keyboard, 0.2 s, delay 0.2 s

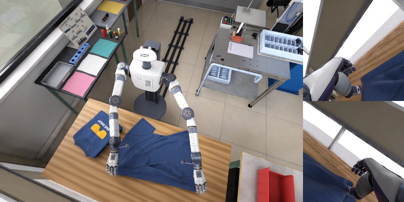R -281 1282 90, 1 81 -59, -7 -59 -80, 47, tips 15 16 124, 21 78 125, 4 78 125, -12 78 122, -28 80 110. L 328 1283 -23, 16 80 -58, 7 58 81, 47, tips 15 -16 125, 21 -77 125, 4 -78 125, -12 -78 122, -28 -80 110. Base. Camera 1333, -1 88 48, 100 1 0

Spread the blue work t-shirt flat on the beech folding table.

R> d1 r5 w1 x1 L> r4 w1 i1 index 0 -1 0
